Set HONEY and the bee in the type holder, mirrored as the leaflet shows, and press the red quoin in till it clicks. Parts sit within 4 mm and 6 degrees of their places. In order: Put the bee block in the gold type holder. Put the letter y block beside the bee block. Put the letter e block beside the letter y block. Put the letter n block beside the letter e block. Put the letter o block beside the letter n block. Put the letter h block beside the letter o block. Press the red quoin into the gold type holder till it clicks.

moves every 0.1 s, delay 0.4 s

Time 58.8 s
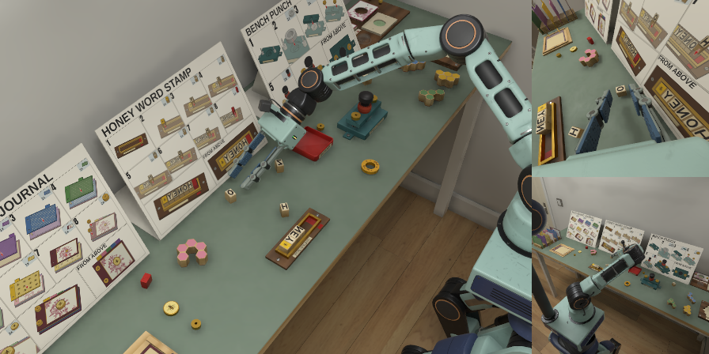C546 R486781515438561451438500579040e606697537

hold
R500500500
hold
R500500500500500500473
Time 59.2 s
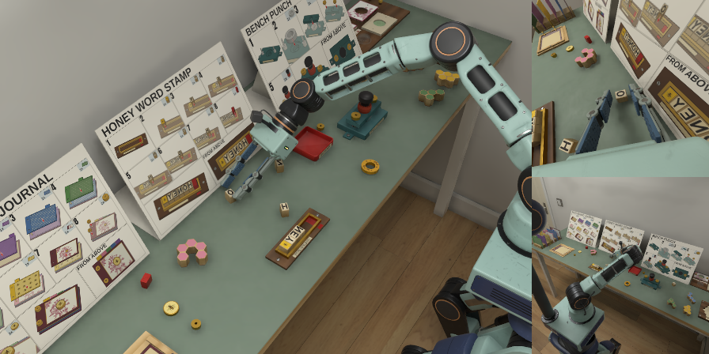C546 R482785511438561451438500579040e602700536

hold
hold
hold
hold
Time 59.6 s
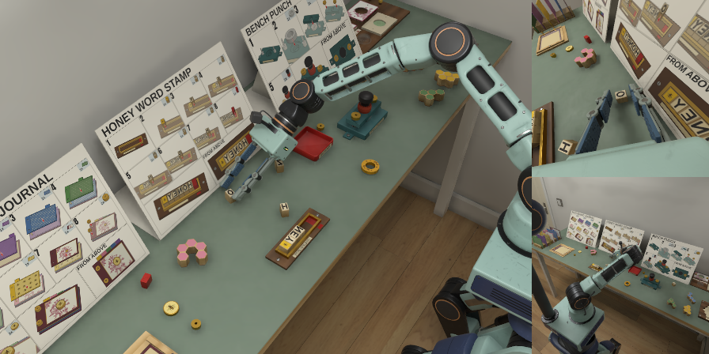C546 R482786511438561451438500579039e602700536

hold
R500499500
R500494500
R501486499
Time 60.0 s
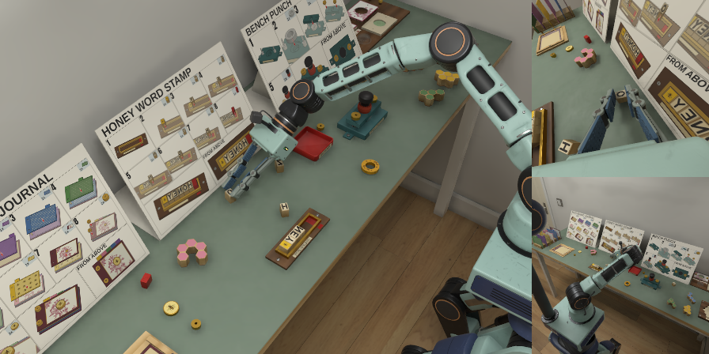C546 R482786512438561451438500579023e602700537

R507475496500498500500
R515468492500497500500e516478498
R526472487500495500500
R536481481500493500500
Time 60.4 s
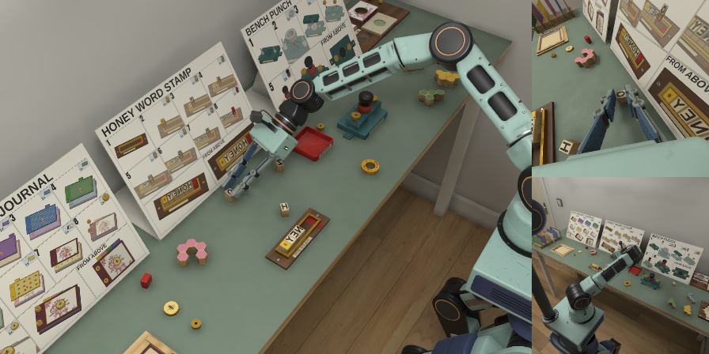C546 R482785512438561451439500579022e602699536

R546490475499491500500
R552498471499489499500
R554501471499489499500e532489504
R551501472500490499500e530491503
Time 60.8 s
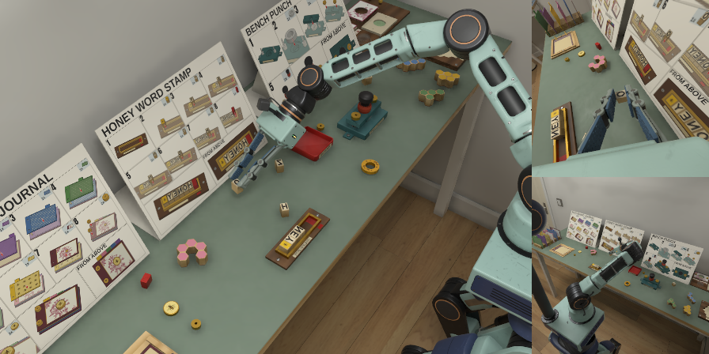C546 R488773508440562450436499576022e609690535

R545500476500491499500
R535502481499492499500
R523511487499494499500
R512518493
